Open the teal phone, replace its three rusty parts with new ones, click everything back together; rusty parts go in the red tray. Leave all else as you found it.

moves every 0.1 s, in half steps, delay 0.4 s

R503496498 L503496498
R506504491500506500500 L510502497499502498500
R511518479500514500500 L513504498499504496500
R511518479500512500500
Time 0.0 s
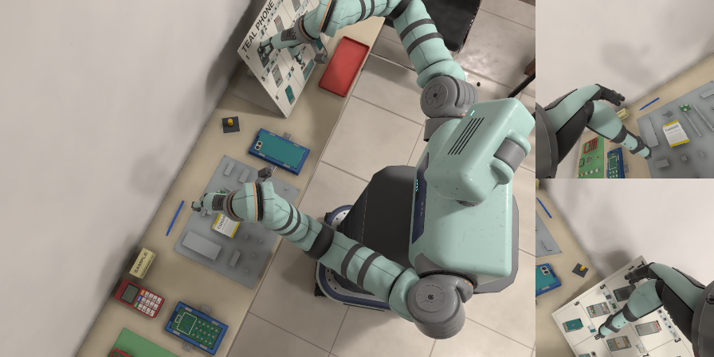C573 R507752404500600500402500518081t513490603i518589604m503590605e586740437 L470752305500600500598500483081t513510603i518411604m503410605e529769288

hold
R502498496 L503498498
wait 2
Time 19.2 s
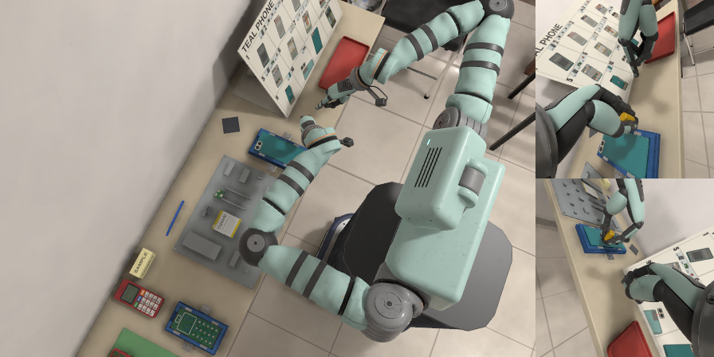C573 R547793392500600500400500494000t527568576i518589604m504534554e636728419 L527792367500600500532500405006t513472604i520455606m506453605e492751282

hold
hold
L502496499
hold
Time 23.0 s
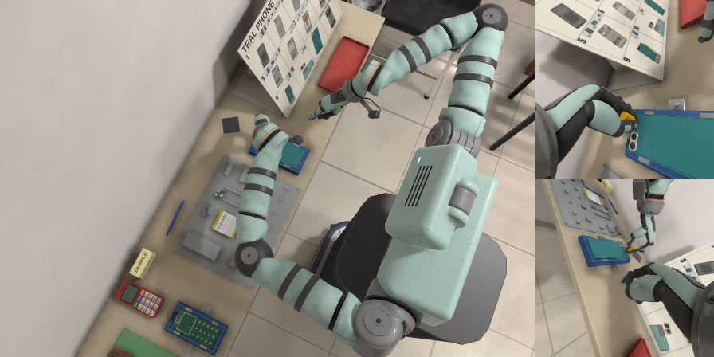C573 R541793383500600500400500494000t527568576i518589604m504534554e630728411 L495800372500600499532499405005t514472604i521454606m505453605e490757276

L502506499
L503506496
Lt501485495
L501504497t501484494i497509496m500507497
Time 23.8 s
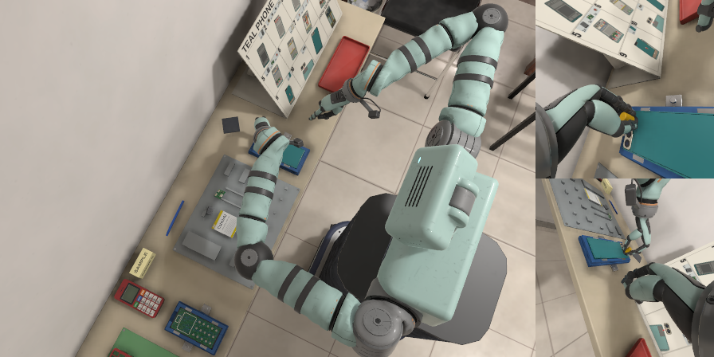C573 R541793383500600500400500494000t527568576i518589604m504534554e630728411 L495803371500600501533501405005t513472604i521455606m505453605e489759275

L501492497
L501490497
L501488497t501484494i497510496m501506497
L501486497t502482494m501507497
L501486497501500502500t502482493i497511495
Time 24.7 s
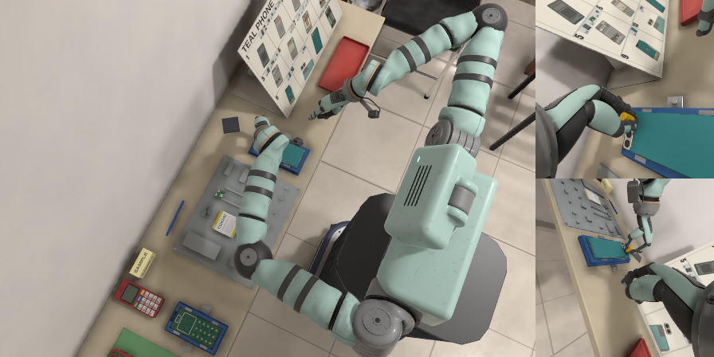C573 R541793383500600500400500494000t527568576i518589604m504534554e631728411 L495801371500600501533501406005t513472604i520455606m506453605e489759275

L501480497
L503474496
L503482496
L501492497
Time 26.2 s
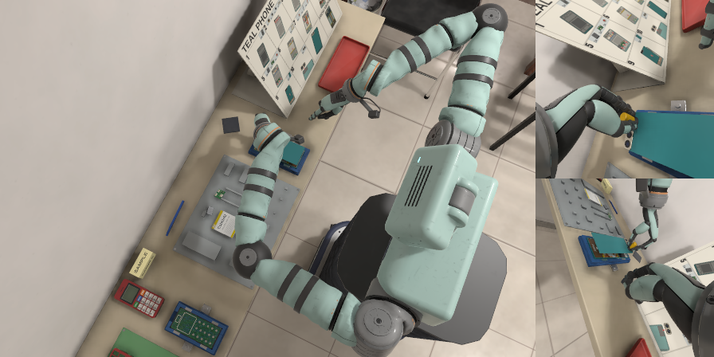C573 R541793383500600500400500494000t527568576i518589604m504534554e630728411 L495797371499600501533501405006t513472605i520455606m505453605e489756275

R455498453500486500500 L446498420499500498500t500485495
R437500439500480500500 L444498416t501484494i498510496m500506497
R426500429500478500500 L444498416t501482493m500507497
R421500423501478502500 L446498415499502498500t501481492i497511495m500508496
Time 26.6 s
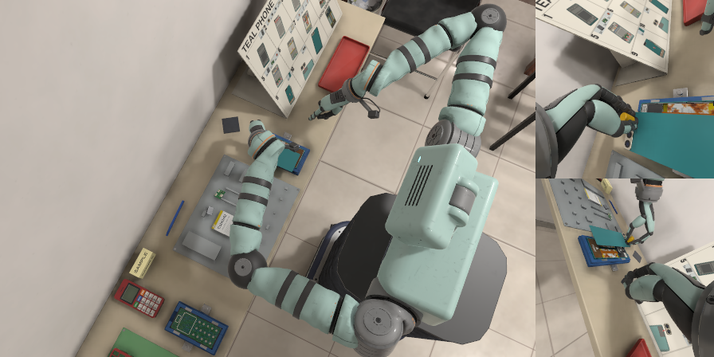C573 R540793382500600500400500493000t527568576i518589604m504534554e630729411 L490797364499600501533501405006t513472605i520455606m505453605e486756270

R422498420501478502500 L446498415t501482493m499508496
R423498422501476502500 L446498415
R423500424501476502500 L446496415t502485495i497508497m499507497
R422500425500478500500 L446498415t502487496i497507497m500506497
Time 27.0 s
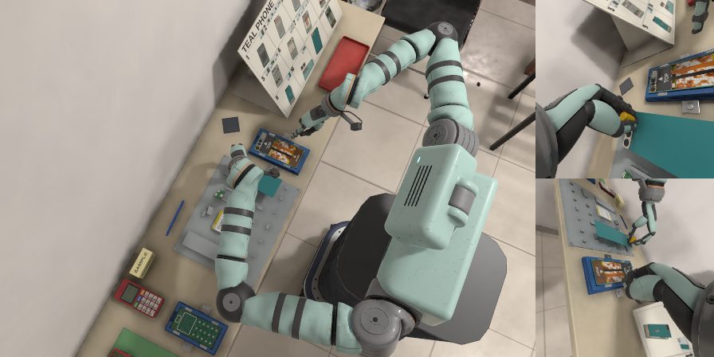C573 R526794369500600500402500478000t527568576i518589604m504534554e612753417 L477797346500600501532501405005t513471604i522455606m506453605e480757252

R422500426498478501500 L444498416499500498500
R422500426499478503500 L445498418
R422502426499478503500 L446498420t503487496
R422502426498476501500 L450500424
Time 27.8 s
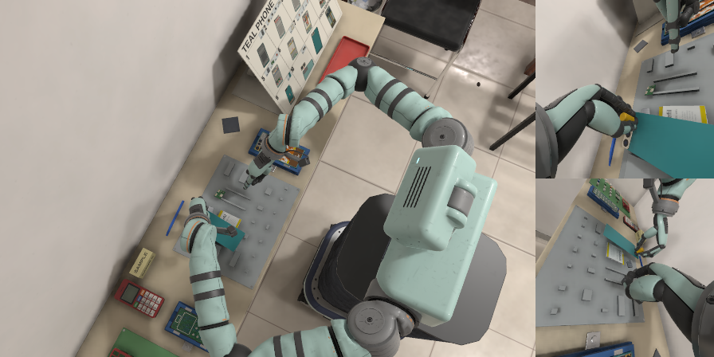C573 R490795336501600501416501445000t527568576i518589604m504534554e563767401 L452797310501600501532500405005t512472604i520455605m505453605e480756219

R437508442499480503500 L501530497
R456522464499488503500 L503516501
R476532483
R492522497 L505498502
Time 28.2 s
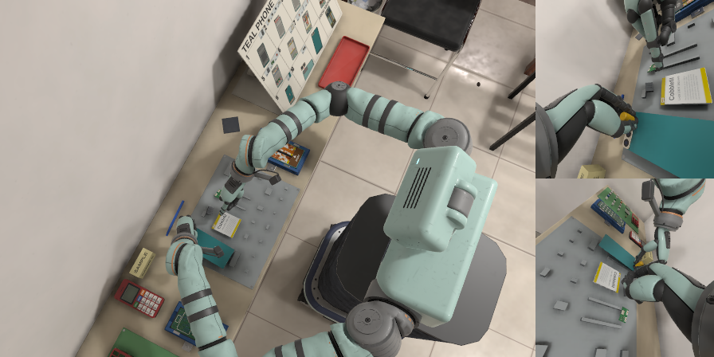C573 R472796320501600501428501431000t527568576i518589604m504534554e546767383 L445802300501600501531500405005t513472604i521455606m505453605e482757212

hold
hold
hold
hold
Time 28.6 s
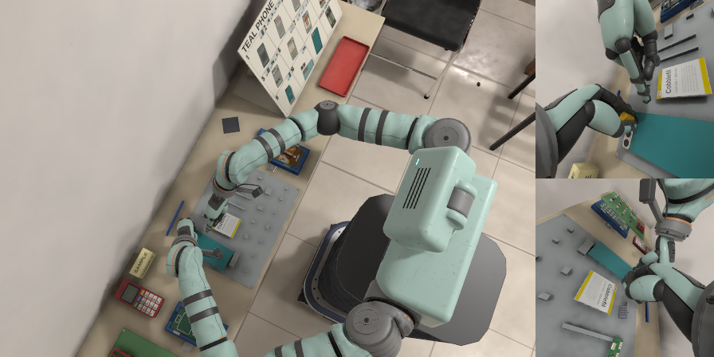C573 R463802312501600501434501425000t527568576i518589604m504534554e538768369 L445805300501600501531500405005t513472604i521455606m505453605e483759212

Lt502486495i497509496
R504496503 Lt502484494i497510496m500507497
R504496505 Lt502482493
hold
Lt503481493i496511495m499508496
hold
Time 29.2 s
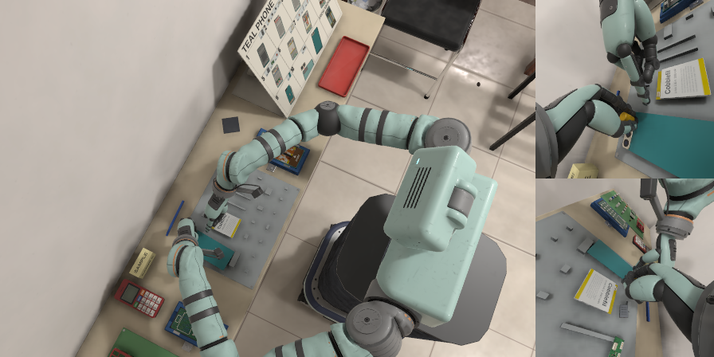C573 R463802312500600500433500425000t527568576i518589604m504534554e539769369 L445805300501600501531500405005t513472604i521455606m505453605e483760212

hold
R492506488t500501500
R482514476
R477514471498502501500
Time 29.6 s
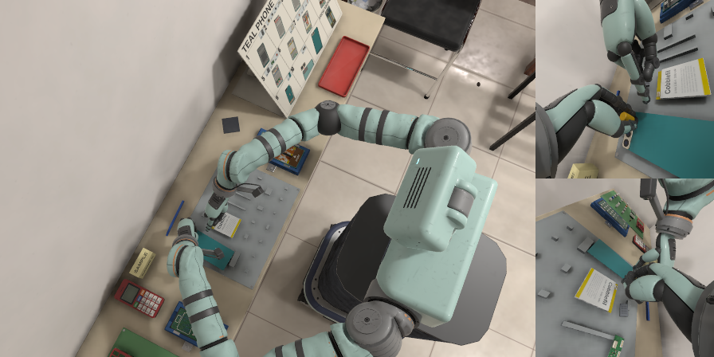C573 R463802313500600500433500425000t527568576i518589604m504534554e539769369 L445805300501600501531500405005t513472604i520455606m505453605e483760212

R479514475
R489514487
R501512497
R505512502
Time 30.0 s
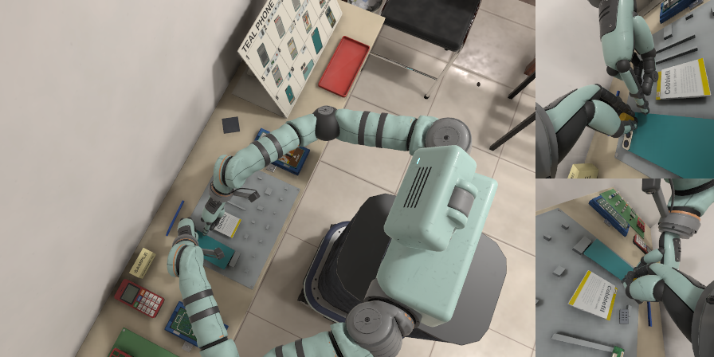C573 R460805309500600500433500425000t527568577i518589604m504534554e537769366 L445805300501600500531500405005t513472604i519455606m505453605e483760212

R506512504
R504516505i501497501
R504520505i501495502
Ri501491503 Lt502482493i499511495
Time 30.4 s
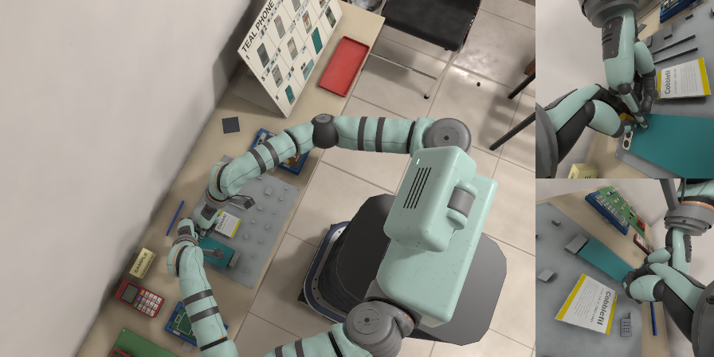C573 R458808306500600499433500426000t527568577i518590604m504534554e536769361 L445805300501600500531500405005t513472604i519455606m505453605e483760212

Ri501487505
R503516501t500499500i501482506
Ri501481505
Ri501479505
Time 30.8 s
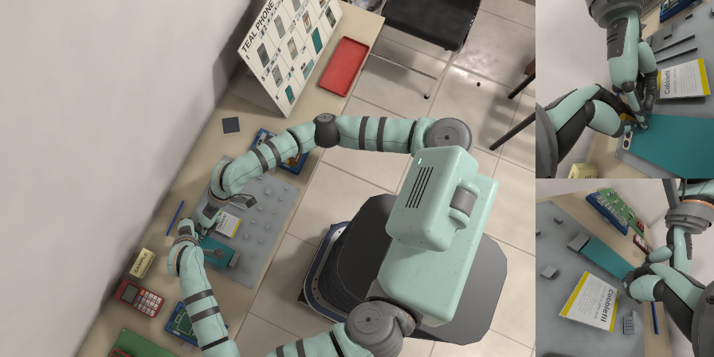C573 R458809307498600497433497426000t527569576i518593602m504534554e537771361 L445805300501600500531500405005t513472604i519455606m505453605e483760212

L503494501t502482493i496508496
R504518505i502480505 L502490499
L504486498
Ri501479505 L505482496
Ri500479505 L504476494
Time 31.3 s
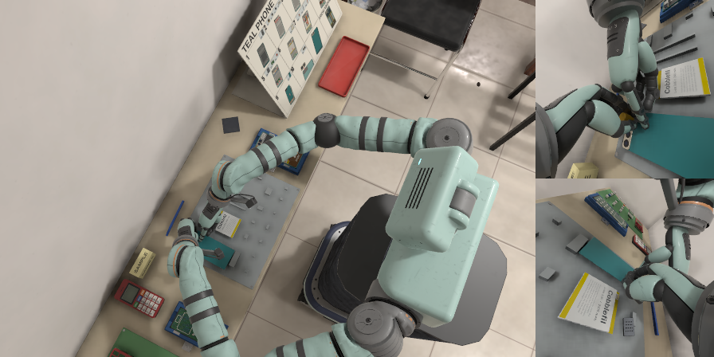C573 R458809306497600496433495426000t527568576i518591604m504534554e537772362 L445805300501600500531500405004t512471604i521457605m505453605e483760212

Ri498480504 L503470492i498512495m500511495
Ri497482504
Ri497483503 L501496502
Ri498485503
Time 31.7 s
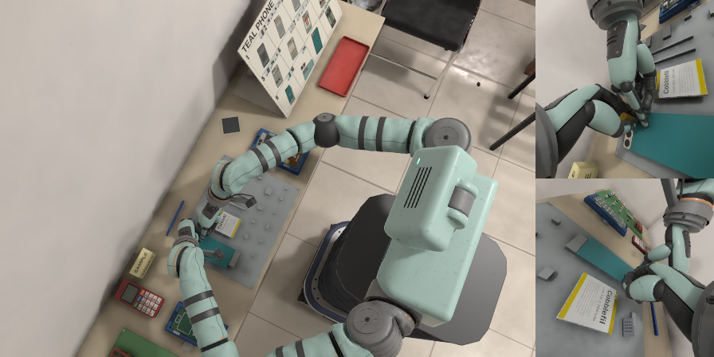C573 R458808306497600496433495426000t527567577i520588604m504534554e537772362 L446805299501600500531500405005t512470604i519454605m505452606e483759211

Ri499489503 Lt502483494i497509497
Rt500501499i500493502
Ri501496501
Ri502498501
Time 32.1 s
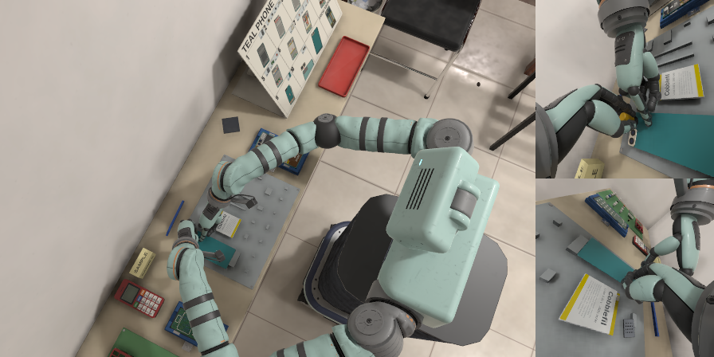C573 R458808306497600496433495426000t527567577i517588605m504534554e537772362 L446801298501600501531500405004t512471604i521456605m506451606e483757210

Ri503499501 L500498504
Ri502498501 Lt504482493m498511494
Ri501495502
Ri499492503
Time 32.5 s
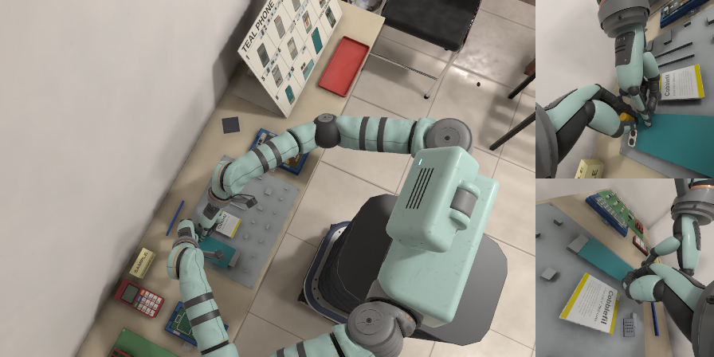C573 R459809306497600496433495426000t527568577i518590604m504534554e537772362 L446801298501600500531500405005t511471604i521456606m506452606e483757210

Ri498488504
R503506501t500500499i498492503
R505480506508502494500i499493502
R515454517506506495500
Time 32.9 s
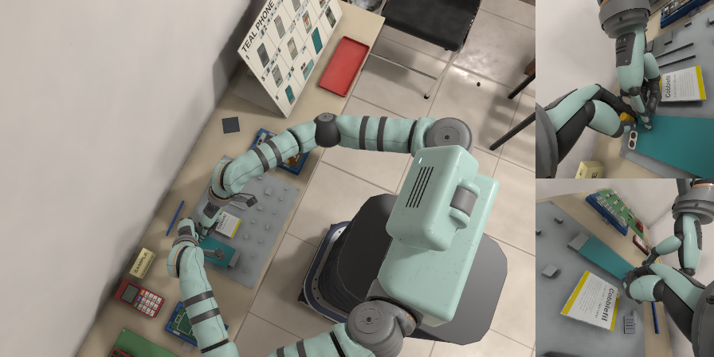C573 R459809307497600496433496426000t527568576i520594602m504534554e537772362 L446801299501600500531500405004t511471604i521456606m505452606e483757211

R541442540504512498500 L503496501t505483494
R566450564502518499500 L510490506500496500500
R579470577501518497500 L521476521500488500500
R582486578501518497500 L532470538500482500500
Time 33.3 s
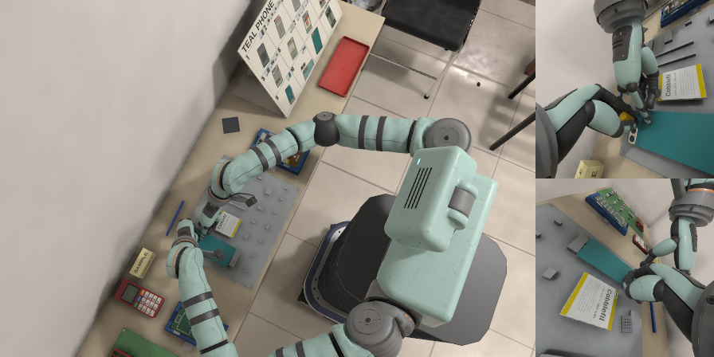C573 R459806308499600498432498427000t527568576i518587605m504534554e537770362 L445802299501600501531500405004t511471604i521456606m505452606e483757210

R580494579501518497500 L547480562498476501500
R578496580499518498500 L560492580498470501500
R581494581499518498500 L567496588500470500500t503482493i497511495
R583494580501518497500 L569498589500470500500
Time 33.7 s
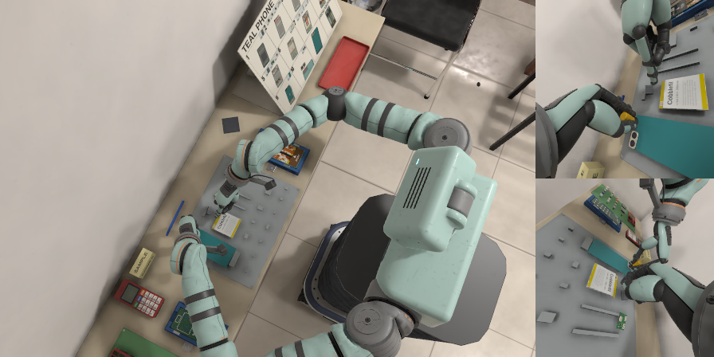C573 R473798321499600500423499436000t527567577i518585606m504534554e544769380 L448799302501600501537500407005t513471604i521455606m505453605e483756211

R582494578501518497500 L568498587500470500500
R579494577499518498500 L568498587500470500500
R579494577499518498500 L568498587501470502500
R580496579501518497500e603480544 L568498587501470502500
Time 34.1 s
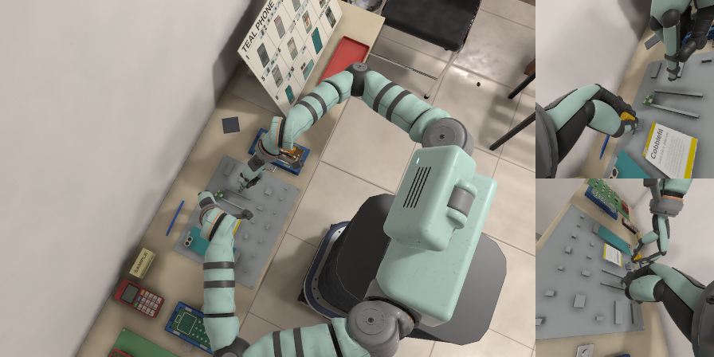C573 R490797339499600500415499447000t527567577i518585606m504534554e561769398 L461797319501600500555499417004t514472604i521456606m505454605e479755223

R580494579501518497500e608474535 L567496585500470500500
R579494577501518497500 L567496583500470500500
R578494576502518499500 L564498582501470502500
R577494572502518499500 L557502572503472501500
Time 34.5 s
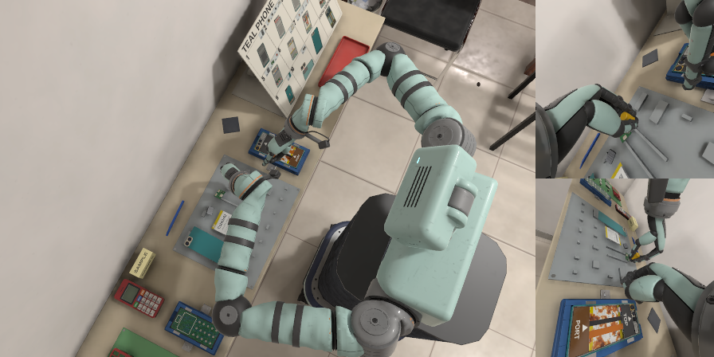C573 R507796356499600500408499460000t527567577i518585606m504534554e581766411 L476797338500600500573500432004t514471604i522456605m505454605e478755245

R564494560499514498500 L542510551502480499500t501482494m500508496
R544494541499510498500 L525516530502490499500
R520496519 L511510510
hold
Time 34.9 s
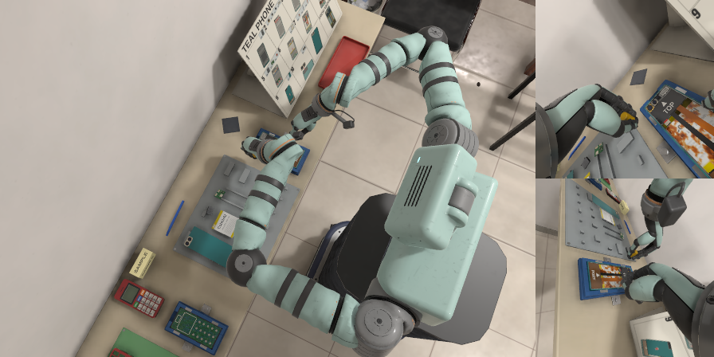C573 R524795373499600500404499473000t527567577i518585606m504534554e607757417 L490798357500600499586500450004t514471604i522456605m505454605e486752271

hold
hold
L501496497
hold
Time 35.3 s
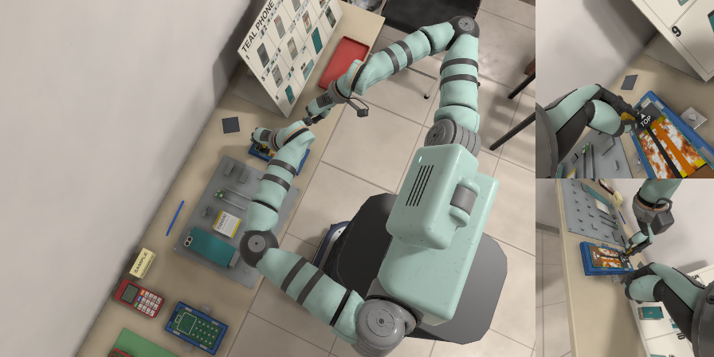C573 R533795381500600500402499479000t527567577i518585606m504534554e622746416 L495800363500600500590500456004t514472605i522456605m506453605e492753281

R502498495 L502496495
L501494493
hold
hold
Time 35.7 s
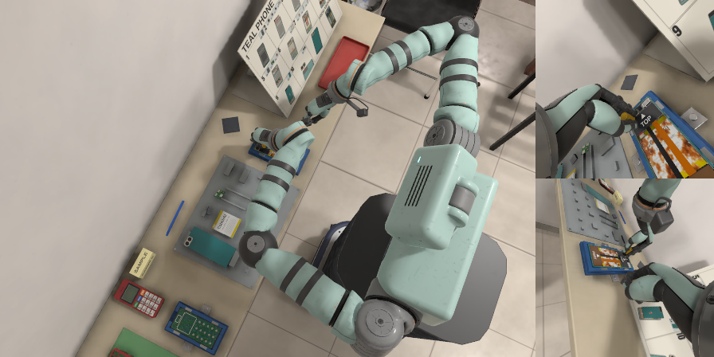C573 R532795381500600500402500479000t527567577i518585606m504534554e622745416 L495800363500600500590500456004t514472605i522456605m506453605e492753281

L501498497
hold
L503500496
L504508494
L502512495498498501500
L500510496
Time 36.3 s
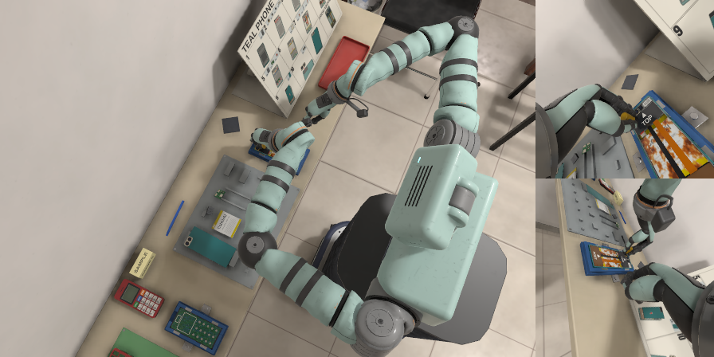C573 R532795380500600500402500479000t527567577i518585606m504534554e622746416 L495800363500600500590500456004t514472605i522456605m506453605e492753281

L503508496500500500500
L503508496
L503506496
L501506497
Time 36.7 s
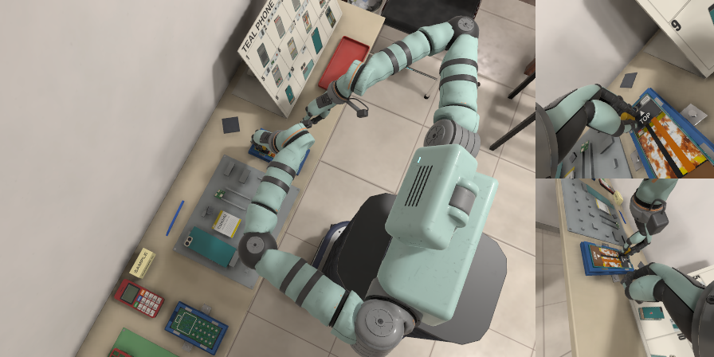C573 R532795380500600500402500479000t527567577i518585606m504534554e622746416 L495802362500600500590500456004t514472605i522456605m506453605e492754281

hold
hold
L501500497
L501494497
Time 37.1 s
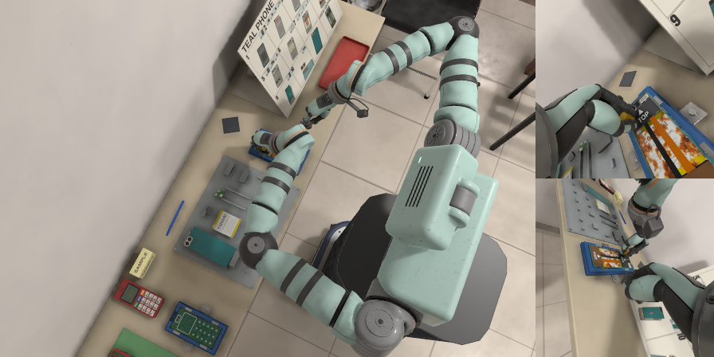C573 R533795380500600500402500479000t527567577i518585605m504534554e622746416 L495803362500600500590500457004t514471605i522456605m506453605e492755281

R501496497 L501490497
L503488496
L503488496
L503486496
hold
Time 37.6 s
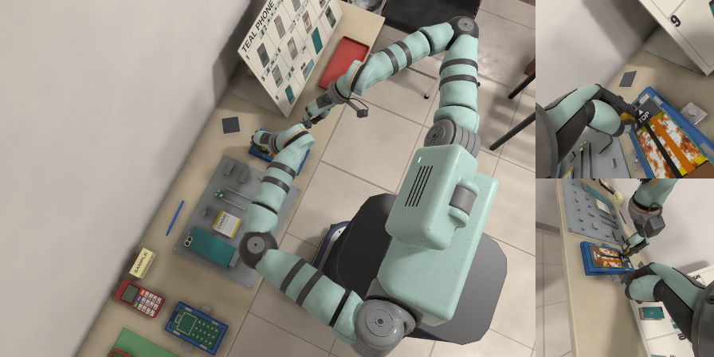C573 R532795381500600500402500479000t527567577i518586605m504534554e622746416 L495803362500600499590500456004t514471605i522456605m506453605e492755281

L501490497
L499490498
L501488497
L501482497
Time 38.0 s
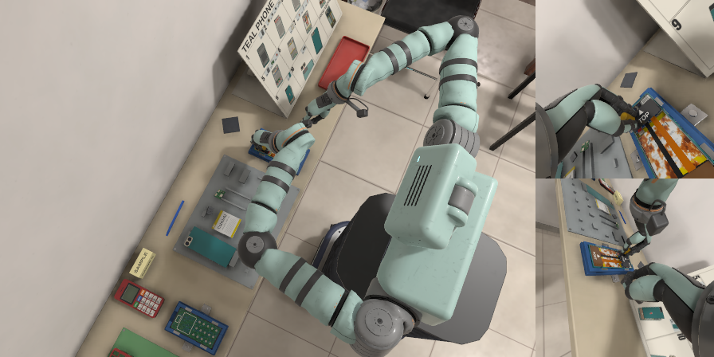C573 R533795380500600500402500479000t527567577i518586605m504534554e622745416 L495801362500600500590500456004t514471605i522456605m506453605e492754281

L501476497
L503482496
hold
L501496497
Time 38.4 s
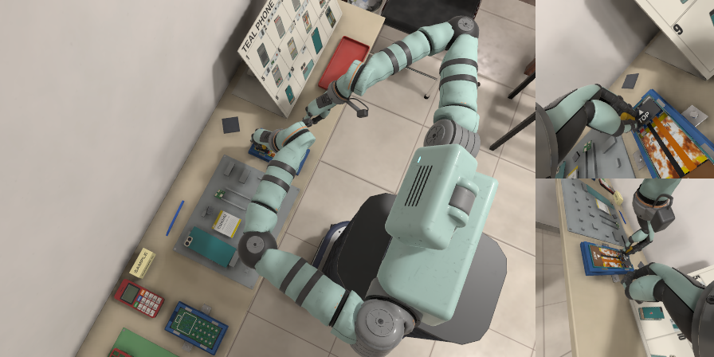C573 R532795380500600500402500479000t527567577i518586605m504534554e622746416 L495799362500600499590500456004t514471605i522456605m506453605e492753281

hold
L497496495
L486496476
R498496496 L472498456499498503500
R484498490502492499500 L459500438
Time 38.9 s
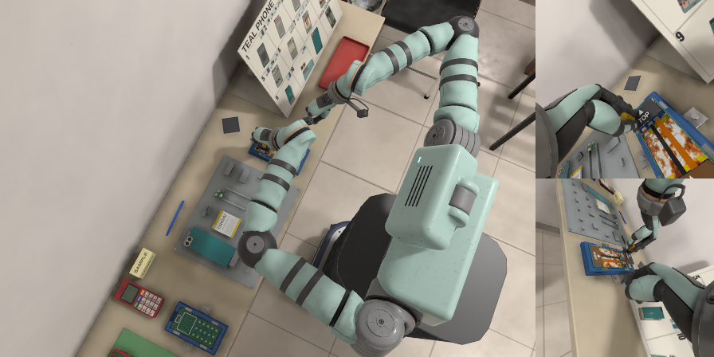C573 R533795380500600500402500479000t527567577i518586605m504534554e622746416 L495797362500600499590500456004t514471605i522456605m506453605e492751281

R470498483502482499500 L451500426499496503500
R458498478500474500500 L451502426497496504500
R450498475501468502500 L458506436496496502500
R449498476501466502500 L471512454498498501500
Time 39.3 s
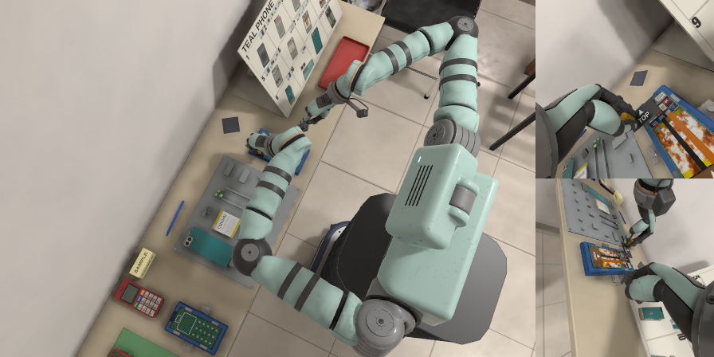C573 R532795380500600500402500478000t527567577i518586605m504534554e622746416 L491797356499600499590501457004t514471605i522456605m506453605e489751276

R449498476500468500500 L482518471
R448498474500468500500 L492526484t502482493i495511495
R448498474501466502500 L498530492e502514499
R448500474501468502500 L500518496
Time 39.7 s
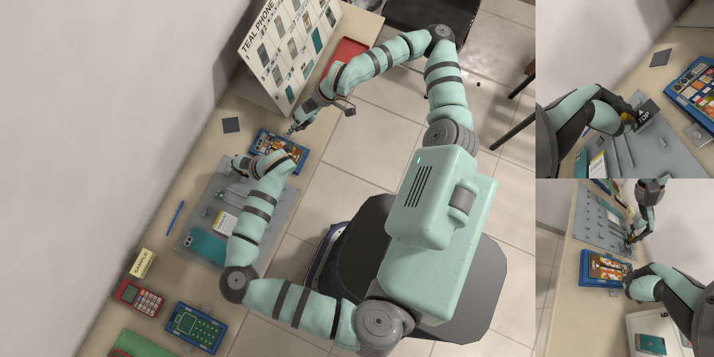C573 R523795376500600500408500461000t527567577i518586605m504534554e611755417 L481798343497600498591502459004t514471605i522456605m506453605e482751262

R448498474500468500500
R448498474500468500500
R448498474501468502500 Li498511496
R449500476501468502500 L502498499
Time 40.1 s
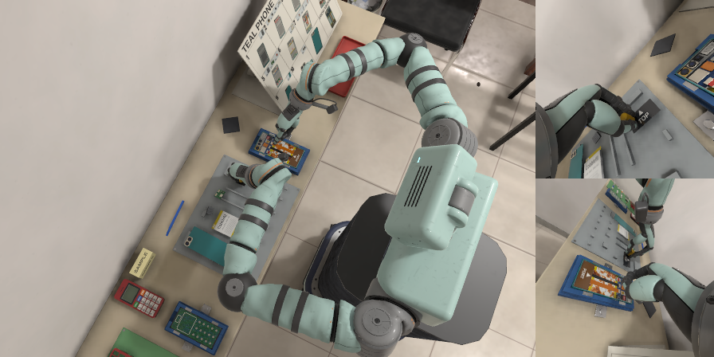C573 R510796371500600500423500436000t527567577i518586605m504534554e595762415 L478805339497600498591502459005t513472605i519455606m506453605e481754258

R454500478501468502500
R462502481501472502500
R470508483500476500500
R479520488500486500500
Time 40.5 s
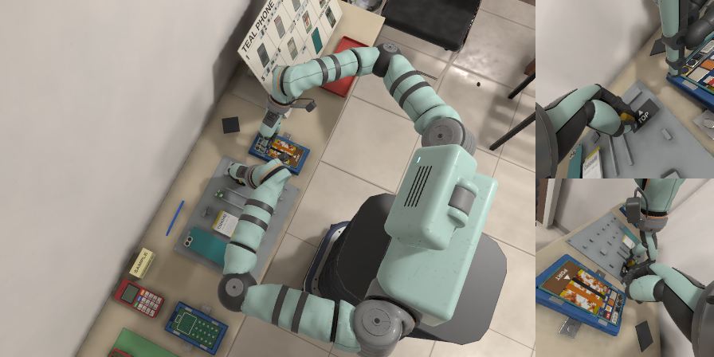C573 R498796366500600500442500419000t527567577i518586605m504534554e579765410 L478805339497600498591502459005t513472605i520455606m506453605e481755258

R485530492
R494520496
hold
hold
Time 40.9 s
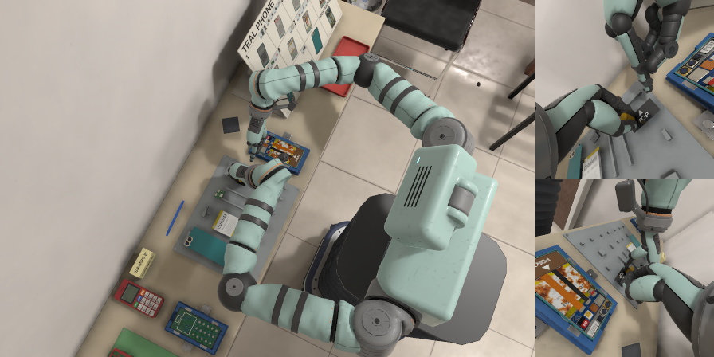C573 R489798362501600500459500409000t527567577i518586605m504534554e566766403 L478805339497600498591502459005t513472605i520455606m506453605e481755258

hold
hold
hold
hold
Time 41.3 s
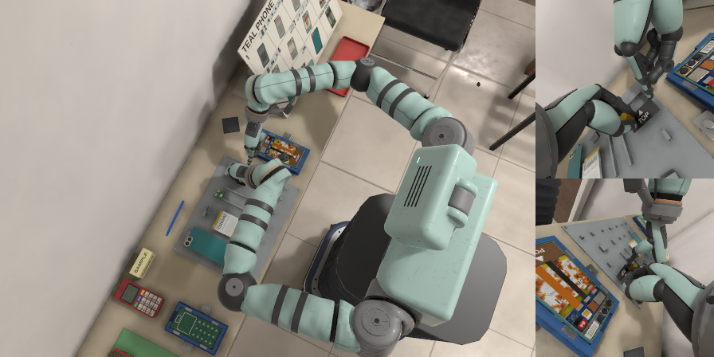C573 R488802362500600500460500408000t527567577i518586605m504534554e565769401 L478805339497600498591502459005t513472605i520455606m506453605e481755258

hold
R495506485t500501500
R488514470
R485514465
R487514468501502502500 L501498497
R493514481
